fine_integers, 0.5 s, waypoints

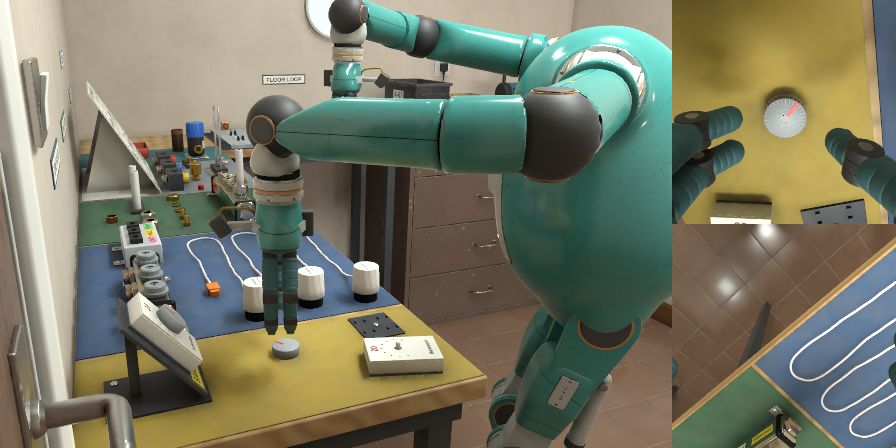R 437 43 203, 0 0 -100, 0 100 0, 126, tips 0 -75 146, 12 74 147, -12 74 147. L 385 541 64, 0 0 -100, 37 -93 0, 50, tips 0 34 146, 12 -33 147, -12 -32 147. Camera 125 1182 399, 27 -91 -30, -96 -28 1
43738,4295,20298,6,31415,9,12610,0,-7489,14559,1152,7363,14674,-1152,7363,14674,38487,54057,6361,-30837,-5989,-46,4952,0,3401,14550,1151,-3293,14683,-1152,-3229,14698

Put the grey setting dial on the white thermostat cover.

43732,4303,20288,5,31418,8,12610,0,-7487,14559,1152,7360,14675,-1151,7360,14675,38085,53657,3080,-30838,-5985,-43,4979,0,3266,14553,1152,-3226,14655,-1152,-3221,14666
